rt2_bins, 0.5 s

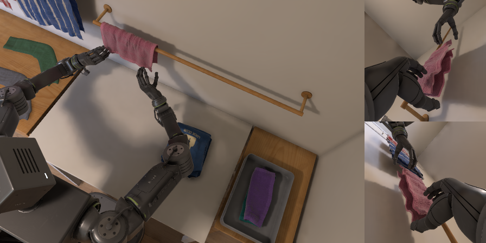R 673 11 1035, 88 39 27, -47 72 51, 61, tips 12 3 105, 18 76 105, 3 76 105, -11 76 102, -23 77 91. L 679 229 1041, 88 -39 27, 47 72 -50, 61, tips 12 -3 105, 18 -76 105, 3 -76 105, -11 -77 102, -23 -77 91. Base. Camera 94 -347 1999, 41 12 -90, 44 -90 8

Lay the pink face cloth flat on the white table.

0 130 137 136 128 128 128 64 128 128 128 128 128 128 128 128 128 128 128 128 128 128 128 130 119 135 128 128 128 61 128 128 128 128 128 128 128 128 128 128 128 128 128 128 128 128 128 128
